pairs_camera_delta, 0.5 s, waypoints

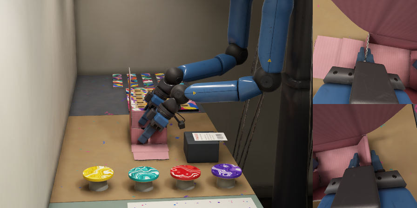R -58 65 2088, -58 79 21, -7 -30 95, 37. L -53 131 1912, -64 75 19, -7 -30 95, 7. Base. Camera 717, 0 -96 -30

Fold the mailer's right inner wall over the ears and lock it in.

R: position x=-6 y=+4 z=+12 rotation rx=-0.2 ry=+0.1 rz=-0.3 grip=-19 | L: position x=+0 y=+5 z=+2 rotation rx=-0.4 ry=+0.0 rz=+0.4 grip=-7 | base forward=+0 left=+0 turn_left=+0.0
